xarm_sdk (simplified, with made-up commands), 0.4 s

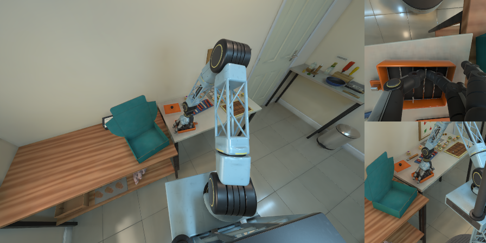R 662 17 30, 5 11 -99, -3 99 11, 0, tips 0 -11 175, 30 95 176, 0 9 177, -30 95 176. Camera 15 187 918, 62 -14 -77, -22 -98 0
arm.set_servo_cartesian([661.6, 17.4, 30.0, 173.8, 2.8, -178.3])
arm.set_gripper_position(0)
arm.move_thumb(0.0, -10.7, 174.8)
arm.move_index(30.3, 94.8, 176.4)
arm.move_middle(0.0, 8.7, 177.1)
arm.move_ring(-30.3, 94.8, 176.4)

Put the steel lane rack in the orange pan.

arm.set_servo_cartesian([661.5, 17.3, 33.6, 173.9, 2.9, -178.3])
arm.set_gripper_position(1)
arm.move_thumb(0.0, -11.8, 174.8)
arm.move_index(30.3, 94.5, 176.6)
arm.move_middle(0.0, 9.9, 177.2)
arm.move_ring(-30.3, 94.5, 176.6)
